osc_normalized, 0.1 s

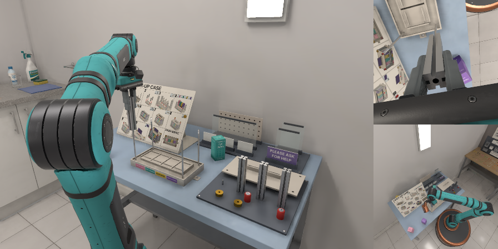R 371 151 1083, 0 -1 -100, -98 19 0, 22. Base. Camera -402 -427 1377, 85 37 -37, 40 -92 -1

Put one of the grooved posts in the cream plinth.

[-0.001, 0.000, -0.117, 0.000, 0.000, 0.000, 1.00, 0.000, 0.000, 0.000]
